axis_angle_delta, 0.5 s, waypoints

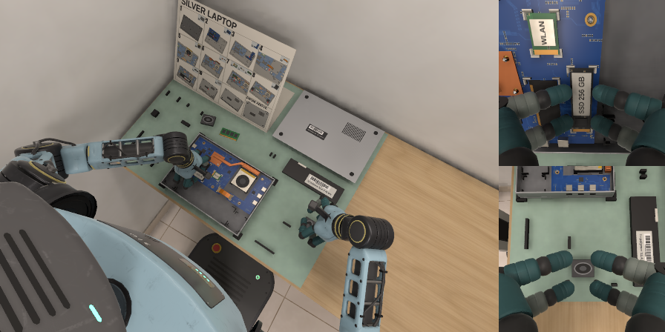R 365 -157 116, 0 50 -86, 100 0 0, 16, tips 19 -16 109, 19 16 109, -19 16 109, -19 -16 109. L 314 227 7, 1 -1 -100, -100 1 -1, 18, tips 19 17 109, 19 -17 109, -19 -17 109, -19 17 109. Base. Camera 191 -127 916, 25 22 -94, 55 -83 -5

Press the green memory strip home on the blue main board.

right position: 0.0 0.0 0.0; gripper: 1.6; thumb: 0.0 0.0 0.0; index: 0.0 0.0 0.0; middle: 0.0 0.0 0.0; ring: 0.0 0.0 0.0
left position: 0.0 0.0 3.4; gripper: 1.8; thumb: 0.0 0.0 0.0; index: 0.0 0.0 0.0; middle: 0.0 0.0 0.0; ring: 0.0 0.0 0.0
base: 0.0 0.0 0.0
